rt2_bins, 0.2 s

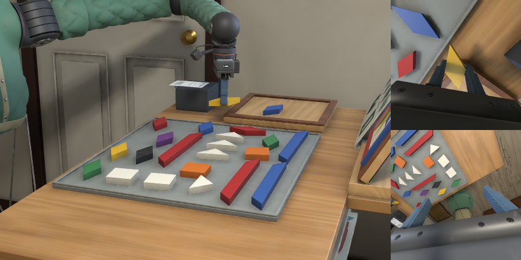R 774 -78 449, 0 0 -100, 0 -100 0, 110. L 638 478 81, -1 0 -100, -69 73 0, 39. Camera 1659 -901 508, -60 74 -29, 77 63 0

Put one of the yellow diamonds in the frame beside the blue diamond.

0 128 128 128 128 128 128 0 136 165 128 128 129 106 183
